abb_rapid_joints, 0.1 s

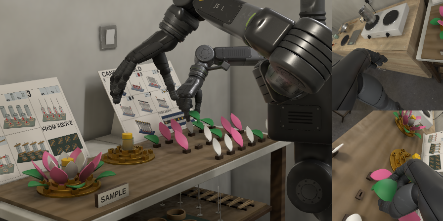R joints 83 63 -83 91 117 -68 -55, 462 -273 119, -2 0 -100, 20 98 -1, 15, tips 15 26 123, 15 67 125, 6 45 64, -10 41 58, -22 41 52. L joints 66 119 -28 137 97 -86 56, 243 423 317, 0 0 -100, -87 -50 0, 96, tips 15 12 123, 21 -106 124, 4 -106 125, -13 -107 122, -28 -104 102. Torso joints 317. Base. Camera -321 1409 504, 46 -87 -19, -89 -46 -3
T_ROB_R: MoveAbsJ [83.4,62.6,-83.1,91.2,116.6,-68.0,-55.4], vmax, fine, tool0;
T_ROB_R: g_MoveTo 15.2;
T_ROB_R: Set_thumb [14.9,25.7,123.3];
T_ROB_R: Set_index [14.9,67.0,124.5];
T_ROB_R: Set_middle [6.5,44.7,64.0];
T_ROB_R: Set_ring [-10.4,41.3,57.7];
T_ROB_R: Set_little [-21.8,41.1,52.3];
T_ROB_L: MoveAbsJ [66.4,118.8,-28.4,136.9,96.5,-86.1,56.5], vmax, fine, tool0;
T_ROB_L: g_MoveTo 96.0;
T_ROB_L: Set_thumb [15.1,12.0,123.1];
T_ROB_L: Set_index [21.1,-105.7,124.2];
T_ROB_L: Set_middle [4.0,-106.2,125.3];
T_ROB_L: Set_ring [-12.5,-106.9,121.5];
T_ROB_L: Set_little [-28.1,-104.4,102.2];
Set_torso [316.9];
Set_base [0.0,0.0,0.0];

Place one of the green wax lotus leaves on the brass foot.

T_ROB_R: MoveAbsJ [83.5,62.3,-83.1,91.0,116.3,-67.6,-54.6], vmax, fine, tool0;
T_ROB_R: g_MoveTo 0.2;
T_ROB_R: Set_thumb [15.1,30.4,122.5];
T_ROB_R: Set_index [15.4,62.6,123.7];
T_ROB_R: Set_middle [6.5,44.8,63.9];
T_ROB_R: Set_ring [-10.6,41.5,57.6];
T_ROB_R: Set_little [-21.2,40.7,52.5];
